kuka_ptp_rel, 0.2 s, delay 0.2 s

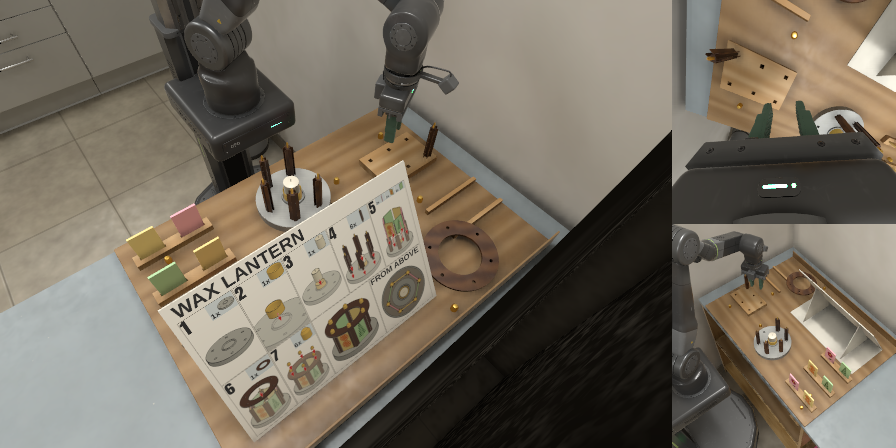R joints -26 31 87 0 62 -3, 516 150 170, 0 -1 -100, 49 -87 1, 33. Torso joints 462. Base. Camera 944 -339 760, -44 35 -83, 61 79 1

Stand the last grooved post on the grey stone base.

PTP_REL {A1 -3.40, A2 2.39, A3 -4.48, A4 0.64, A5 1.95, A6 -17.75}
